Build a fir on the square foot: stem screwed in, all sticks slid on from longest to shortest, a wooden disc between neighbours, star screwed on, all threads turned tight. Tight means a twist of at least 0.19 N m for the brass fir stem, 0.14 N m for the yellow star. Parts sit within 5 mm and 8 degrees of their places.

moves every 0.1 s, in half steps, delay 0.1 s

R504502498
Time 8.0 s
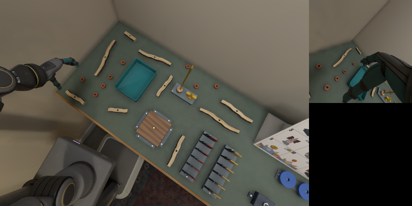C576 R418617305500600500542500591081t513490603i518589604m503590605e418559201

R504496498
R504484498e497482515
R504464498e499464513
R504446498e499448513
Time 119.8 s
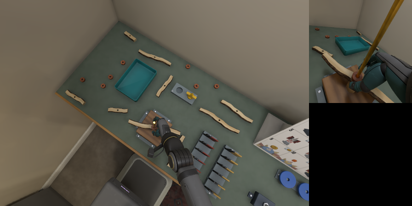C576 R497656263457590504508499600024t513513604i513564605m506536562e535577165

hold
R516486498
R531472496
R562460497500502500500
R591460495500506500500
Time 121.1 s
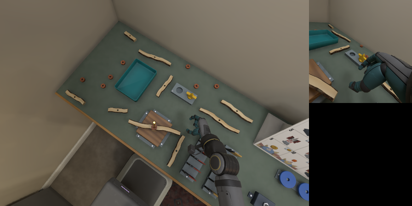C576 R538651265460590515535499594024t513513604i513564605m506536562e539586157

R648522510498536499500
R646526510498534499500
R644534512500526500500
R639544513501520498500
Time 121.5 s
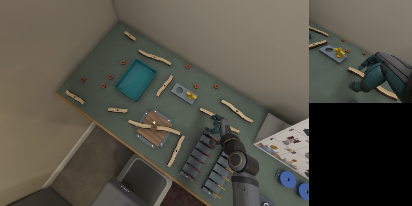C576 R561655266463590522551500586024t513513604i513564605m506536562e540591161

R626552512
R608554510
R581546507
R558534506
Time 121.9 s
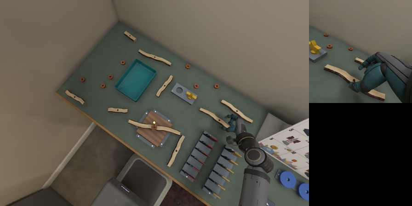C576 R580662268465590525557500582024t513513604i513564605m506536562e541603169

R536522504
R521512501500502500500
hold
hold
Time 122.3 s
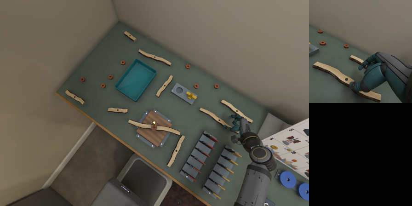C576 R585665269465590525557500582024t513513604i513564605m506536562e540609175

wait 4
R503502502
hold
hold
R497522508500498500500
R491540511
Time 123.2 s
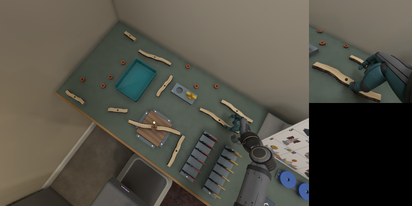C576 R585665269465590525558500582024t513513604i513564605m506536562e540609175

R483558515500496500500
R483564515498496499500
R487560513
R492550509
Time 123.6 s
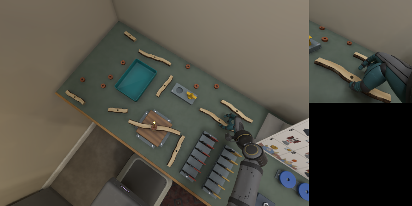C576 R582673271465590524556500583024t513513604i513564605m506536562e539612177

R497534505
hold
hold
Rt500503500i500498500
